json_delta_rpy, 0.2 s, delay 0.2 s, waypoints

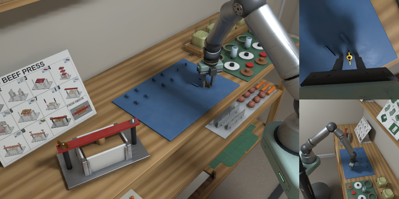R 233 -474 22, 0 0 -100, -99 -13 0, 34. Base. Camera 624 676 892, -7 -77 -63, -99 10 -1

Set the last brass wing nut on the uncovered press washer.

{"arm": {"position": {"x": 0.8, "y": 0.5, "z": 0.0}, "rotation": {"roll": 0.0, "pitch": 0.1, "yaw": 0.5}, "grip": 0.00}}
